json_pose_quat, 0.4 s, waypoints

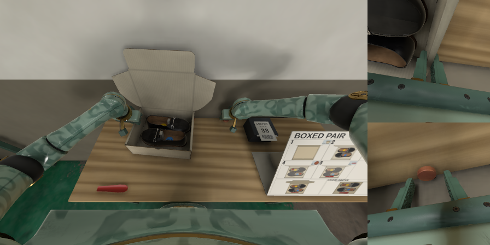R 593 -255 806, 46 0 -89, 0 100 0, 56. L 514 246 865, 32 -4 -95, 10 99 0, 9. Base. Head 0 53. Camera 136 0 1376, 60 0 -80, 0 -100 0
{"right": {"position": [0.593, -0.255, 0.806], "rotation": [0.238, -0.002, 0.971, 0.000], "gripper": 0.056}, "left": {"position": [0.514, 0.246, 0.865], "rotation": [0.163, 0.050, 0.985, -0.010], "gripper": 0.009}, "base": [0.000, 0.000, 0.000], "head": [0.000, 0.931]}

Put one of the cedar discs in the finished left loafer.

{"right": {"position": [0.592, -0.256, 0.791]}, "left": {"position": [0.515, 0.246, 0.865], "gripper": 0.006}}
